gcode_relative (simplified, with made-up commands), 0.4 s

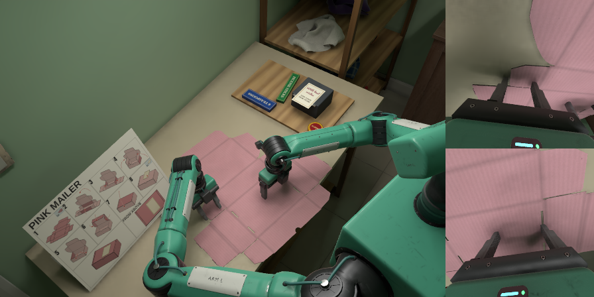R 503 -51 15, -2 0 -100, 2 -100 0, 90. L 580 171 17, -35 -8 -93, 2 -100 8, 51. Base. Camera 0 525 1253, 49 -36 -80, -65 -75 -6

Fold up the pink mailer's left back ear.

T1 G91 G1 X0.2 Y0.4 Z-0.1
T2 G91 G1 X0.6 Y-8.7 Z5.2 A0.0 B0.0 C0.0 S50.0
M100 (base) 0.1 0.1 0.1
